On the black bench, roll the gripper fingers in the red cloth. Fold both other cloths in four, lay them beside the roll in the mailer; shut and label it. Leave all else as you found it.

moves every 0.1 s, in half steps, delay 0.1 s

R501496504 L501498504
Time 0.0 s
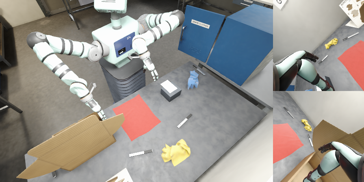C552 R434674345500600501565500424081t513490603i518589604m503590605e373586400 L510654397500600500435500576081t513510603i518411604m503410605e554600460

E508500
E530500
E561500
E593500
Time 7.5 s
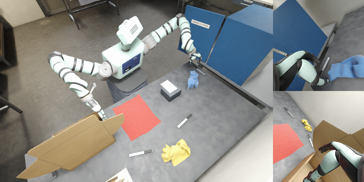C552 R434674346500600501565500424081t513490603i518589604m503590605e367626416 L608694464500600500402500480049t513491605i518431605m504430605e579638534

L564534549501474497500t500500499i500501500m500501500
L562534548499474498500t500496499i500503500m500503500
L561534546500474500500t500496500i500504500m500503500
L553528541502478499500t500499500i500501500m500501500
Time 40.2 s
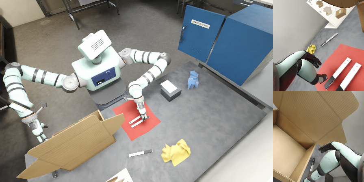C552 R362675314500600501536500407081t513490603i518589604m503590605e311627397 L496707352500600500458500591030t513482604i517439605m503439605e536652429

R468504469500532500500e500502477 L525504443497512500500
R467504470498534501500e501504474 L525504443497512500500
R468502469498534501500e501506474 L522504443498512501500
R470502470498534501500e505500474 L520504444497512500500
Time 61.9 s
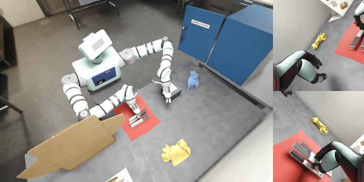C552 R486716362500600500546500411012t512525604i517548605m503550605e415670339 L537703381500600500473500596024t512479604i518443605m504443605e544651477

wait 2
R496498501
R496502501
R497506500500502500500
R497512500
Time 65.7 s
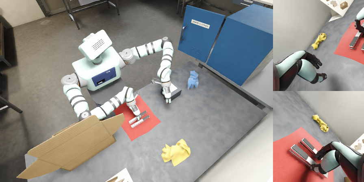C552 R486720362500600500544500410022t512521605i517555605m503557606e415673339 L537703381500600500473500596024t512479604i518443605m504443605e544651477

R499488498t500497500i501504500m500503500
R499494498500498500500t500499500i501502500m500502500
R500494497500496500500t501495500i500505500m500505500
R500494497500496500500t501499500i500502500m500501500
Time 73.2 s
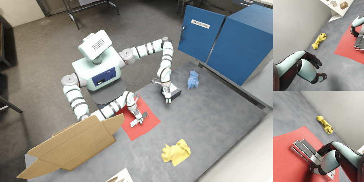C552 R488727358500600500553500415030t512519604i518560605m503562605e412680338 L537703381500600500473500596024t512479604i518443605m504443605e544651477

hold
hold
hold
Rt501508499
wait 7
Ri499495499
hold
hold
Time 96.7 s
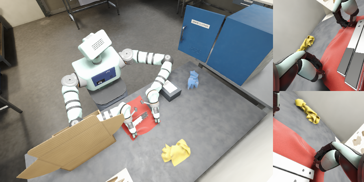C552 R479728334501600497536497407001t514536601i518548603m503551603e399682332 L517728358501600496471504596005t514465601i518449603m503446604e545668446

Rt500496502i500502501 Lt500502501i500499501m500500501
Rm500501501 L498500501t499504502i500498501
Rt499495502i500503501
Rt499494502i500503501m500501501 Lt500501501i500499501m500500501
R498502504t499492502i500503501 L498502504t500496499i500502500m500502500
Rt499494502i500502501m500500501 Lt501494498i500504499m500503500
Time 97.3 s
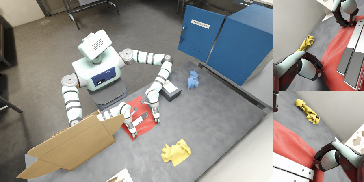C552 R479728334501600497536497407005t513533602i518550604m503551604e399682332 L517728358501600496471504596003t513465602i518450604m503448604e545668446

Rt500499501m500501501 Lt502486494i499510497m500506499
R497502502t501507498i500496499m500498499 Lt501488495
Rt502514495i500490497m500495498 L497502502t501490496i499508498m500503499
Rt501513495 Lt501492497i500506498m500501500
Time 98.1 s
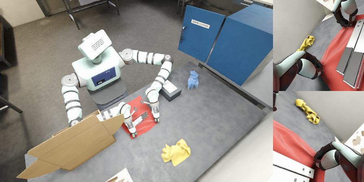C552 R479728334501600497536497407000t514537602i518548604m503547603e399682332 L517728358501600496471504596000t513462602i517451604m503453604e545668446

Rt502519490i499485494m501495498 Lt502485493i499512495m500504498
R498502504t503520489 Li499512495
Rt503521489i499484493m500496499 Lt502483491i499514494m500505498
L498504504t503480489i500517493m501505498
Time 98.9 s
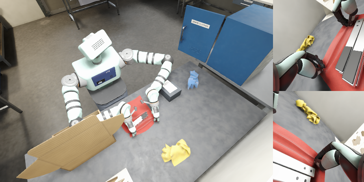C552 R478728335501600497536497407000t512538602i514548604m503545603e399682332 L517728359501600496471504596000t513460601i524456603m504454603e545668447

Lm500507497
L498502501i493512494
Li495514493
hold
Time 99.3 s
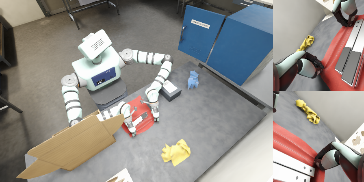C552 R478728335501600497536497407000t512538602i514548604m503545603e399682332 L517728359501600496471504596000t510459601i516454604m503454604e545668447

Li500516493
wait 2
R498500501 L500502503t506479488
R497498500 L500498503
R497494500 L500494503i499516492
R497490500m501495498 L500490503
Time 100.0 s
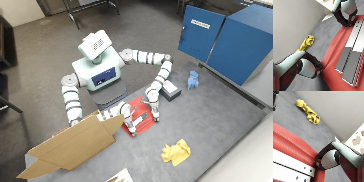C552 R478728335501600497536497407000t513538602i514548604m503545603e399682332 L517728359501600496471504596000t510460601i518455604m503454604e545668447

R496488501 L498484504
R494486502 L496482505499498498500
R494484502497500500500i502482492 L494484509496498498500
R492484503493498498500t504523488 L494484512492498499500e500492507
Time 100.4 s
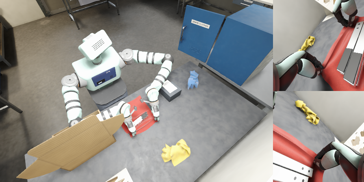C552 R478726335501600497536497407000t513538602i514548604m504545603e399680332 L517725359502600495470505595000t510460601i517455604m503454604e545666448

R492484506492496496500 L494484512490496497500
R490486507489496496500m500495498 L494484512492496496500
R492486509489498496500m500494497 L493484513492498496500
R490486510489498496500t502522487 L493486513490498497500
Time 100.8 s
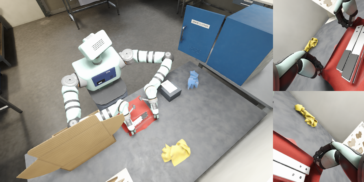C552 R477723336504599490538489408000t514539602i521547604m504545603e397679331 L516722362504599489468512594000t510460601i517455604m503454604e546665451

R490488510489496496500 L494490515490496497500
R490492510492496496500 L492492516492496496500
R487492510490498497500 L489492516492498496500
R489492511489498496500 L489492516490498497500
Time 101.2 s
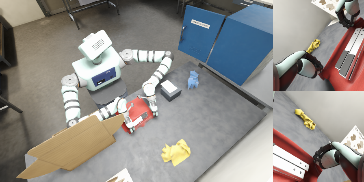C552 R475721338508598483540481410000t514539602i521546604m505545603e397679331 L515720364507598482466519592000t510460601i517455604m503454604e546665454

R489492511491498494500 L491492517492498496500
R489494511492498496500 L492492516492498496500
R490494510493498498500 L494494512493498498500
R492496506 L496496508496498498500
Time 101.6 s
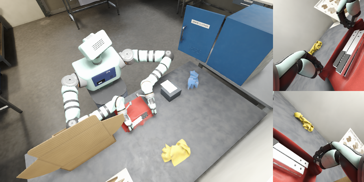C552 R474720340511596476540474412000t514539602i521546604m505545603e396679331 L513719367509596475466526590000t510460601i517455604m503454604e547666457

R494498502497500500500 L498496504
hold
R497498500
hold
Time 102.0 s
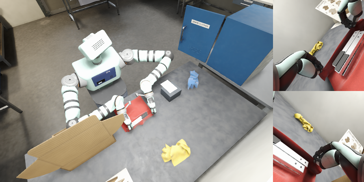C552 R473720340512596475541472413000t514539602i521546604m505545603e396679331 L513719368510596474465528590000t510460601i517455604m503454604e547667457

hold
R494496502 L498496504
R492496503 L496498505
R492498506 L496498508
R490498507 L494498512
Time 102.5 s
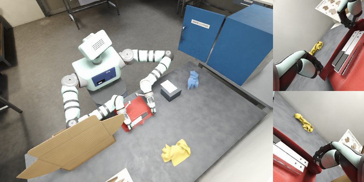C552 R473719341512596475541472413000t514539602i521546604m505545603e396679331 L512719369510596474465528590000t510460601i517455604m503454604e547667457

R489498509 L493498513
R487498510 L494498512
R489498511 L495498514
R487498510 L494498515
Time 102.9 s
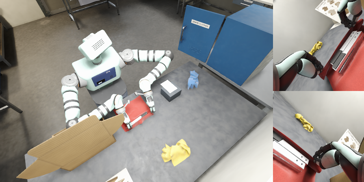C552 R471719343512596475541472413000t514539602i521546604m505545603e396679331 L511719371510596474465528590000t510460601i517454604m504454604e547667459

R487498510 L493498513m500508496
R487500510 L493500513
R489500509 L494502512
R490500510 L494502512
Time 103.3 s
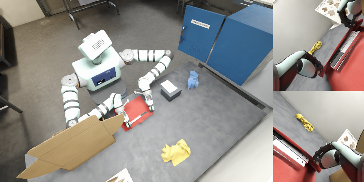C552 R469720345512596475541472413000t514539602i521546604m505545603e396679331 L509719374510596474465528589000t511460601i517454604m502454604e547667459

R489502511 L493502513
R487502510 L493502513
R489502509 L494502512
R489502509 L496502511
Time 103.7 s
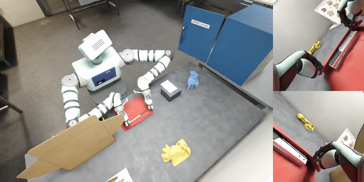C552 R468720347512596475541472413000t514539602i521546604m505545603e396679331 L508720376510596474465528589000t511460601i517454604m502454604e547668460

R490502507 L497502510
L498500507
R494500502
hold
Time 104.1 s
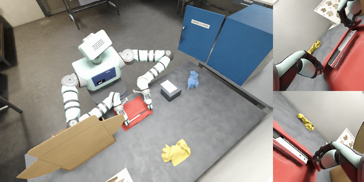C552 R467721349512596475541472413000t514539602i521546604m505545603e397680331 L507721377509596474465528590000t511460601i517454604m502454604e547668460

hold
hold
hold
hold
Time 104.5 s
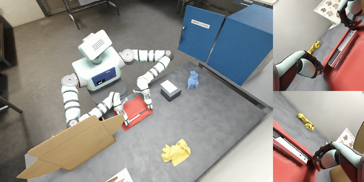C552 R467721349512596475541472413000t514539602i521546604m505545603e397680331 L507721377509596474465528590000t511460601i517454604m502454604e547668460

hold
hold
hold
hold
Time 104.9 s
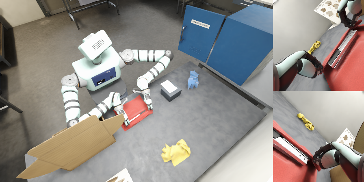C552 R467721349512596475541472413000t514539602i521546604m505545603e397680331 L507721377509596474465528590000t511460601i517454604m502454604e547668460

hold
hold
hold
hold
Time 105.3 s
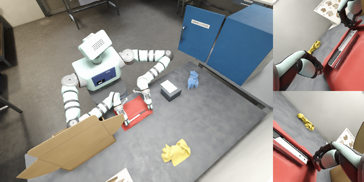C552 R467721349512596475541472413000t514539602i521546604m505545603e397680331 L507721377509596474465528590000t511460601i517454604m502454604e547668460

hold
hold
hold
hold
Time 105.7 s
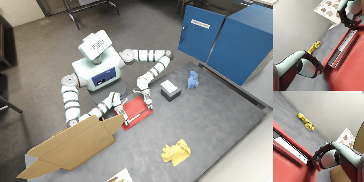C552 R467721349512596475541472413000t514539602i521546604m505545603e397680331 L507721377509596474465528590000t511460601i517454604m502454604e547668460

hold
hold
hold
hold
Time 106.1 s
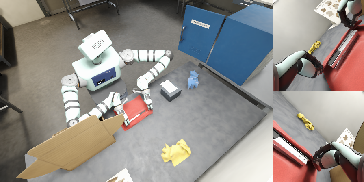C552 R467721349512596475541472413000t514539602i521546604m505545603e397680331 L507721377509596474465528590000t511460601i517454604m502454604e547668460

R494498499501500502500 L501500504502500499500
R494498502504500502500 L499500506504500499500
R491498504505500504500 L498500507508500501500
R488498507508498504500 L496500508511500504500
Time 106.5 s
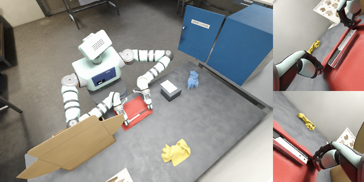C552 R467721349511597477541475413000t514539602i521546604m505545603e396679331 L507721378509597477465525590000t511460601i517454604m502454604e547668460

R487500510511498504500 L496500511512500506500t504485493i500512495m502506498
R489500509512498506500t502522488 L496500511512500503500t503500500i500503499m501501500
R489498509510498507500t501515492i496487494m499496498 L494500509512500503500t502510503i500497501m501497501
R488498507510498507500t500501499i497496498m499501500 L496500508512500503500t501511503i499496501
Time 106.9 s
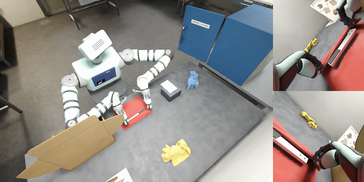C552 R465721351508598484543482412000t514539602i521546604m504545603e395679330 L506722379506599484465517592000t512461602i519454605m504453605e547666460

R490500507512500506500t499489502i498504501m499506502 L496500508512500503500t501515502i499494500m500494500
R492500509512500506500i498503501m500505502 L492500509511500504500t500506501i500497500m500498500
R491498512512496506500t500484503i498508501m500509502 L490500510512500506500t500506500i500495500m500496500
R490498513512494506500t500492501i499504500m500503500 L491498512515500506500t500501500i500498500m500498500
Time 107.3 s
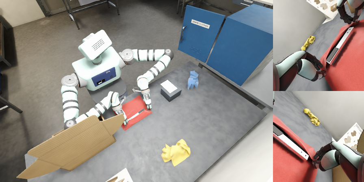C552 R463722353503600494546493411008t513529604i518550605m503551605e393678330 L504723382502600494464506593013t513474605i518448605m504448605e547664458

R488500514513494507500t500494501i499505500m500504500 L490498513516500505500t500502500i500497500m500497500e497482487
R487500515514492509500t500499500i500502500 L488500514516500505500
R486498518517490509500t500499500i500502500m500503500 L488498514516500505500t500502500i500498500m500498500
R486496518516490508500t500499500 L489494516515500506500
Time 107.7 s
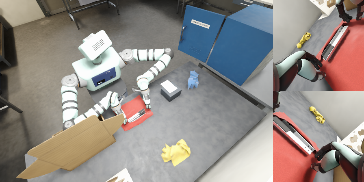C552 R461722356497600504550504414018t513524605i518554605m503554605e392679329 L503723385498600505464495593017t513475605i518446605m503446605e546662457

R488492514510494507500i500501500 L491490514512500506500
R490486513506496505500 L493484513508500504500
R490478510504498502500 L496478511
R490474507 L497474510
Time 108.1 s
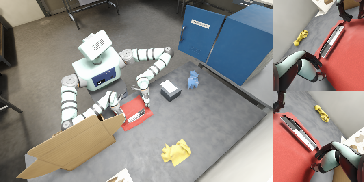C552 R458720360493599511554513417020t513523605i518555605m503556605e390676329 L501720388495599513464486592019t513477605i518445605m503445605e546658457

R490474507 L497474510
R492474506 L498476507
R494478502 L499480506
R494486502 L498486504
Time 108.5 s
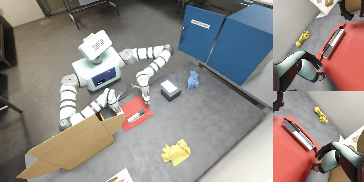C552 R457716361493599511554513417020t513523605i518555605m503556605e390672328 L501716389495599513464486592019t513477605i518445605m503445605e546656459

R497492502
hold
hold
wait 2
L499494496499506498500
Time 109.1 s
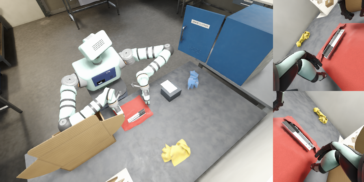C552 R457714361493599511554514417020t513523605i518555605m503556605e390671328 L501715390495599513464486592019t513477605i518445605m503445605e546655460

L500492490496512498500
L501488484494518499500
L502484476492526499500
L502482470489530499500
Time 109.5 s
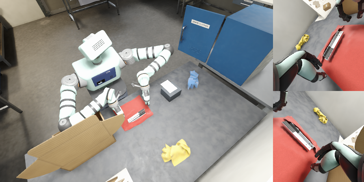C552 R457714361493599511554514417020t513523605i518555605m503556605e390671328 L502713386497599510475489596019t513477605i518445605m503445605e546655461

L502482470489532499500
L500484467489532499500
L497488467489532499500t500501500i500499500m500499500
L494490466492534499500
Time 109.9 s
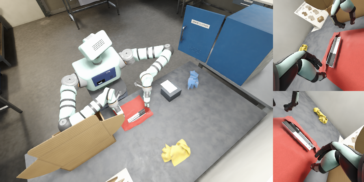C552 R457714361493599511554514417020t513523605i518555605m503556605e390671328 L503711379500600503499497600019t513477605i518445605m503445605e546657461

L493494468496534501500t500502500i500498500m500498500
L493498468497534502500
L492498466496534501500t500502500i500498500m500498500
L489500466497534500500t500502500
